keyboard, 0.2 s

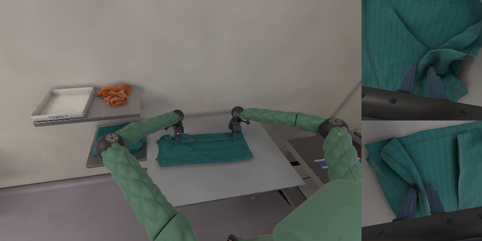R 414 936 852, 2 98 -21, 12 -21 -97, 22. L -12 928 800, -1 98 -18, -12 18 98, 23. Base. Camera 966, 1 67 74, 100 -2 0

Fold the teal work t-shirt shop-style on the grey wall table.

R> d1 r5 s6 z7 L> d1 r6 s7 z7
